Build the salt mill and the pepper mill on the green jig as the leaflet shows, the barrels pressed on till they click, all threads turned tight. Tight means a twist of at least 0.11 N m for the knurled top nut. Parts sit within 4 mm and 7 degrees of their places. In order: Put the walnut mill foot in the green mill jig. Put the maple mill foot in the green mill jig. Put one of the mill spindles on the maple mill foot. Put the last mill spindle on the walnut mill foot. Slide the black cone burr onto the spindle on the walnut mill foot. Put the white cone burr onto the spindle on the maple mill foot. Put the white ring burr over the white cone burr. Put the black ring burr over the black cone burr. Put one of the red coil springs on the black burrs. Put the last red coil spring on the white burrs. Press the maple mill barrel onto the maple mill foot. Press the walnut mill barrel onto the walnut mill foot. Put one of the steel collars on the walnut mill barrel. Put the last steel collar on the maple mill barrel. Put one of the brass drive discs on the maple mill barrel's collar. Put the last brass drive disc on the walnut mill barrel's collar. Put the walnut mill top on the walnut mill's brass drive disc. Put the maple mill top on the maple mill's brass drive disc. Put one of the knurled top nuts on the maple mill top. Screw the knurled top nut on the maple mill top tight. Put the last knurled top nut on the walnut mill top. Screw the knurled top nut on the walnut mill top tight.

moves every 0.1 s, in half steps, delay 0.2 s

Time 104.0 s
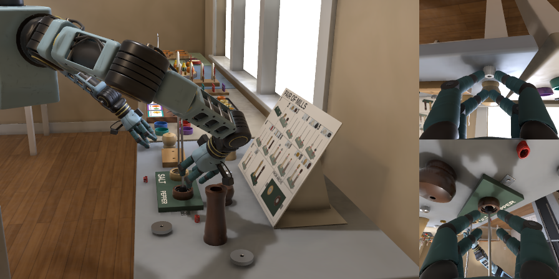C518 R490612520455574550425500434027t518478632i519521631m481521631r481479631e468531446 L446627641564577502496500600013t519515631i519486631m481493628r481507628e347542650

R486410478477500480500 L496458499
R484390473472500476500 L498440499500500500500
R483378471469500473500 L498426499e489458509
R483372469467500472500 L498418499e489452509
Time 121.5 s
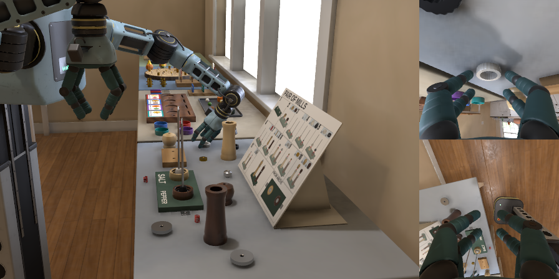C518 R448549448500600500400500504026t518478632i519521631m481521631r481479631e383519417 L494628648449582527453500412051t518534631i519466631m481466631r481534631e457541640

Lt500497498i500507498m500506498r500494498
Lt500498499i500506499m500503499r500497499
Lt500495499i500507499m500505499r500495499
Lt500497500i500506499m500502500r500498500
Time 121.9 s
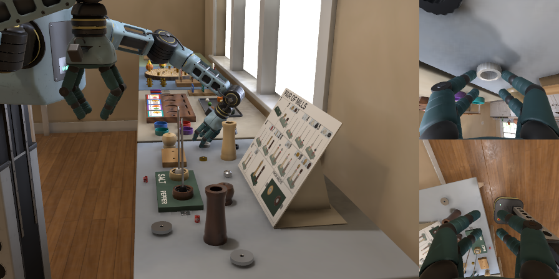C518 R448549448500600500400500504026t518478632i519521631m481521631r481479631e383519417 L494628648449582527453500412039t519528631i519472631m481474631r481526631e457541640

hold
L497496501
L497494501
L497482501500498500500
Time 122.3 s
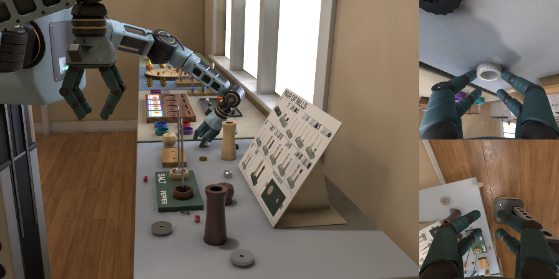C518 R448549448500600500400500504026t518478632i519521631m481521631r481479631e383519417 L494628648449582527453500412037t519527631i519473631m481479630r481521630e457541640

L497464501
L498438499502492501500
L498412499501486503500
L496394492502480505500
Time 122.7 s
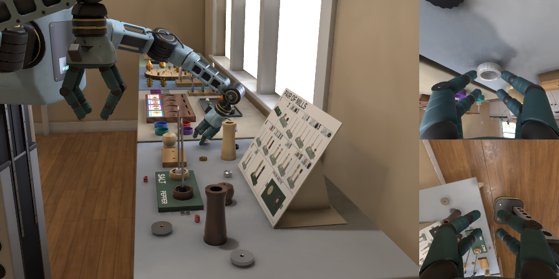C518 R449549448500600500400500504026t518478632i519521631m481521631r481479631e383519417 L493625648449582527454500411037t519527631i519473631m481479630r481521630e457540642

L494386481502476505500
L490390456502472505500t500495499i500508498m500502499r500498499e495452513
L484404431502470507500t500494499i500509498m500503499r500497499
L479418406502470507500i500510498m500504499r500496499
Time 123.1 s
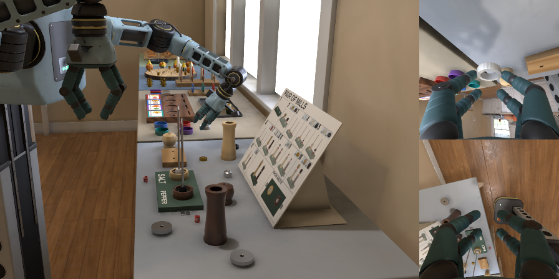C518 R448549448500600500400500504026t518478632i519521631m481521631r481479631e383519417 L493608646445581522464500407037t519527631i519473631m481479630r481521630e455533646

L477430388501470509500t500493498m500504499r500496499
L476434380499470508500
L473436376499470508500i500511498
L473436376500470506500i500511497
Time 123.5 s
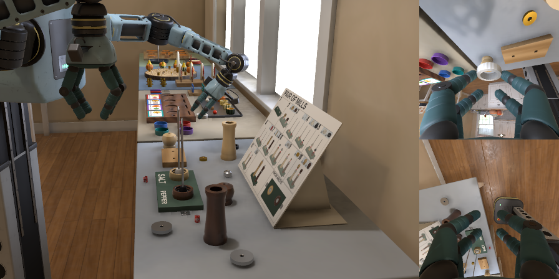C518 R448549448500600500400500504026t518478632i519521631m481521631r481479631e383518417 L490595631440579513479501402036t519526631i519473631m481482629r481518629e454527647

L471438376500470506500
Re502500501 L471438374499470508500e518482479
L471438374499468508500
L473436375499468508500
